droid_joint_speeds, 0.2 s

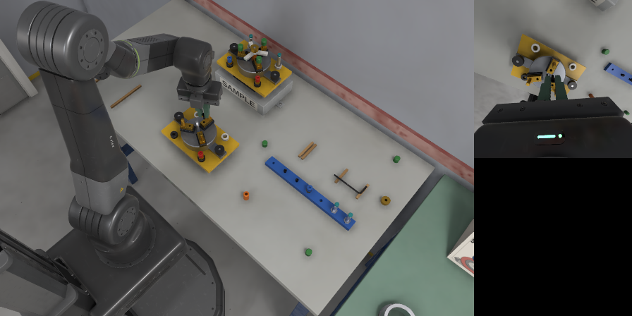R joints -21 23 104 -1 53 -11, 440 77 153, 1 -1 -100, 53 -85 1, 8. Torso joints 487. Base. Camera 34 -464 1068, 35 35 -87, 69 -72 -1

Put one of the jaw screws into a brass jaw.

[-0.09, 0.05, 0.05, -0.05, -0.12, -0.03, 1.00, 0.000, 0.000, 0.000, 0.00]
